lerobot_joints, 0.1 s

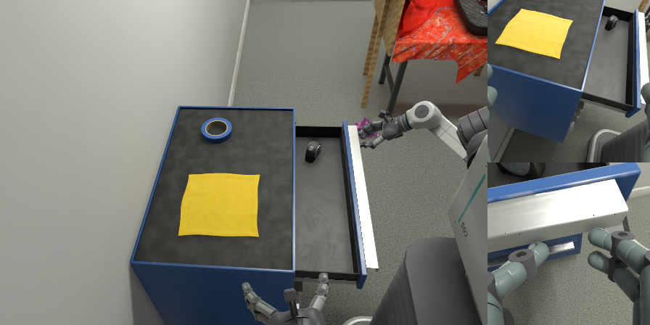R joints -38 0 68 107 -100 62 -154, 187 -637 908, 75 -13 -65, -18 -98 0, 34, tips 0 -27 145, 12 25 146, -12 25 146. L joints 29 18 -4 132 80 -99 75, 467 96 1227, 18 -85 -50, -97 -23 6, 126, tips 0 75 145, 12 -74 147, -12 -74 147. Torso joints 346. Camera 480 412 1935, 10 -66 -74, -99 -9 -5
{"right_j1.pos": -37.7, "right_j2.pos": 0.1, "right_j3.pos": 67.8, "right_j4.pos": 106.5, "right_j5.pos": -100.3, "right_j6.pos": 61.7, "right_j7.pos": -154.1, "right_grip.pos": 27, "right_thumb_x.pos": 0.0, "right_thumb_y.pos": -26.7, "right_thumb_z.pos": 145.4, "right_index_x.pos": 11.5, "right_index_y.pos": 24.8, "right_index_z.pos": 146.2, "right_middle_x.pos": -11.5, "right_middle_y.pos": 24.9, "right_middle_z.pos": 146.2, "left_j1.pos": 29.4, "left_j2.pos": 18.1, "left_j3.pos": -3.8, "left_j4.pos": 132.1, "left_j5.pos": 80.2, "left_j6.pos": -99.2, "left_j7.pos": 75.2, "left_grip.pos": 100, "left_thumb_x.pos": 0.0, "left_thumb_y.pos": 75.1, "left_thumb_z.pos": 145.4, "left_index_x.pos": 11.5, "left_index_y.pos": -74.0, "left_index_z.pos": 146.6, "left_middle_x.pos": -11.5, "left_middle_y.pos": -74.0, "left_middle_z.pos": 146.6, "t1.pos": 346.3}

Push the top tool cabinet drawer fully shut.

{"right_j1.pos": -35.3, "right_j2.pos": 2.2, "right_j3.pos": 65.8, "right_j4.pos": 106.8, "right_j5.pos": -103.8, "right_j6.pos": 60.9, "right_j7.pos": -150.4, "right_grip.pos": 27, "right_thumb_x.pos": 0.0, "right_thumb_y.pos": -26.3, "right_thumb_z.pos": 144.9, "right_index_x.pos": 11.5, "right_index_y.pos": 25.9, "right_index_z.pos": 146.3, "right_middle_x.pos": -11.5, "right_middle_y.pos": 25.2, "right_middle_z.pos": 146.0, "left_j1.pos": 29.6, "left_j2.pos": 18.1, "left_j3.pos": -3.8, "left_j4.pos": 132.0, "left_j5.pos": 80.2, "left_j6.pos": -99.3, "left_j7.pos": 75.3, "left_grip.pos": 100, "left_thumb_x.pos": 0.0, "left_thumb_y.pos": 75.1, "left_thumb_z.pos": 145.4, "left_index_x.pos": 11.5, "left_index_y.pos": -74.0, "left_index_z.pos": 146.6, "left_middle_x.pos": -11.5, "left_middle_y.pos": -74.0, "left_middle_z.pos": 146.6, "t1.pos": 345.5}
